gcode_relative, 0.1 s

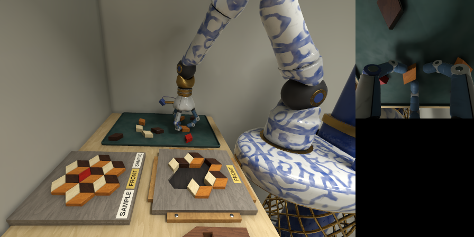R 406 -164 15, 0 0 -100, -48 -88 0, 37, tips 0 -25 133, 23 13 133, -23 13 132. Base. Camera 462 467 338, -5 -91 -41, -100 3 5

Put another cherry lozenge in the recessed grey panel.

G91 G1 X0.0 Y0.0 Z0.0 A0.0 B0.0 C0.0 S29.6
M100 (thumb) 0.0 1.7 0.0
M100 (index) -2.1 -1.1 0.0
M100 (middle) 2.1 -1.1 0.0
